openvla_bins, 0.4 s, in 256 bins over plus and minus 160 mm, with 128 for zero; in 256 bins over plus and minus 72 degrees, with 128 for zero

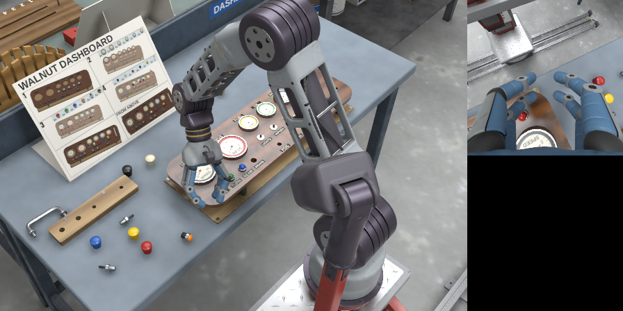R -61 102 1349, 13 95 29, -93 22 -30, 27, tips 19 -21 146, 18 22 147, -18 21 147, -18 -22 147. Base. Camera 1184, 0 -67 -74

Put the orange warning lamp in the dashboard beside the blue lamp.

113 160 125 158 85 105 54 128 128 128 128 128 128 128 128 128 128 128 128 128 128 128
